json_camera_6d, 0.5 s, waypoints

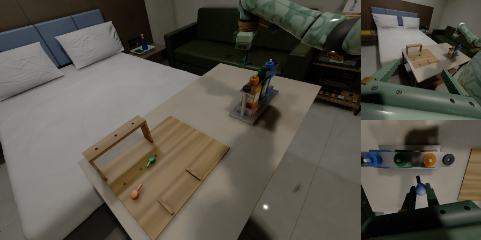R 249 -227 650, 11 73 67, -49 63 -60, 24. L -7 217 -111, -21 -33 92, 97 -21 14, 110. Base. Camera 509, -12 -73 -67
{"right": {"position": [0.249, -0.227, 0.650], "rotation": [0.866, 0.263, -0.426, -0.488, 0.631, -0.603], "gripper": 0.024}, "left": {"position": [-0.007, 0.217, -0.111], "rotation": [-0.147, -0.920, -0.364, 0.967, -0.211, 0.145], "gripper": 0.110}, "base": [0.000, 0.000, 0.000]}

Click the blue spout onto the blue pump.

{"right": {"position": [0.345, -0.295, 0.670], "rotation": [0.735, 0.393, -0.553, -0.669, 0.558, -0.492], "gripper": 0.000}, "left": {"position": [-0.008, 0.218, -0.111], "rotation": [-0.147, -0.920, -0.364, 0.967, -0.211, 0.145], "gripper": 0.110}, "base": [0.000, 0.000, 0.000]}
